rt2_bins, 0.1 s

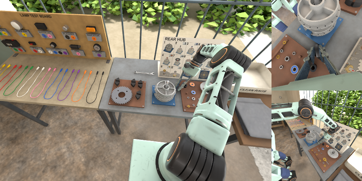R 537 -113 20, -41 36 -84, 65 76 1, 17. Base. Camera -8 143 711, 57 6 -82, 11 -99 0

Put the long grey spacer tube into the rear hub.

0 130 131 137 121 120 120 233 128 128 128
